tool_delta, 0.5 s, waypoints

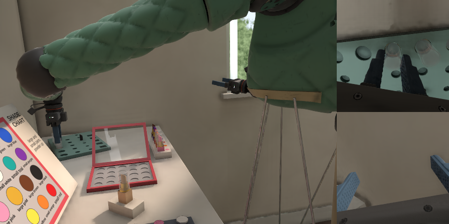R 262 152 1445, -79 -17 58, 59 -1 80, 110. L -480 324 1104, 0 100 0, -18 0 98, 25. Base. Camera 1155, -1 20 98, 100 5 0

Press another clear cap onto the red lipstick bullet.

R500500500 L500500474500500500490 B500500500
